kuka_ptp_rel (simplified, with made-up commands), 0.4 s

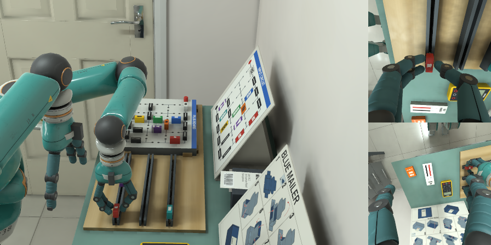R joints 149 71 -74 107 131 -107 -14, 372 -146 305, 0 0 -100, 0 100 0, 126, tips 0 -75 146, 12 74 147, -12 74 147. L joints 117 55 -75 120 -81 87 100, 404 64 58, 1 -1 -100, 99 15 1, 16, tips 0 17 145, 12 -16 147, -12 -17 147. Torso joints 389. Base. Camera 730 -906 931, -13 84 -52, 99 16 2

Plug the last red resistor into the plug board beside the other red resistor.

L: PTP_REL {A1 0.27, A2 0.05, A3 0.22, A4 -0.11, A5 0.39, A6 0.24, A7 -0.06}
L: GRIP(0.0)
L: SET_thumb({thumb_x 0.0, thumb_y -4.6, thumb_z -2.6})
L: SET_index({index_x 0.0, index_y 4.5, index_z -1.6})
L: SET_middle({middle_x 0.0, middle_y 6.4, middle_z -1.8})
